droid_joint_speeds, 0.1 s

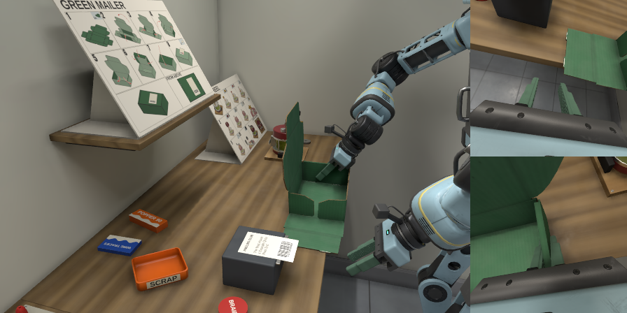R joints 64 32 -105 102 12 -67 98, 437 -140 778, 59 -1 -80, -1 -100 0, 9. L joints 60 52 -122 116 -21 -67 118, 323 260 757, 71 -1 -70, -2 -100 0, 40. Torso joints 514. Base. Camera 363 966 1286, 29 -88 -38, -95 -31 -2

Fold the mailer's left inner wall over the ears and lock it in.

[0.00, 0.00, 0.00, 0.00, 0.00, 0.00, 0.00, 1.00, 0.00, 0.00, 0.00, 0.00, 0.00, 0.00, 0.00, 0.64, 0.000, 0.000, 0.000, 0.00]
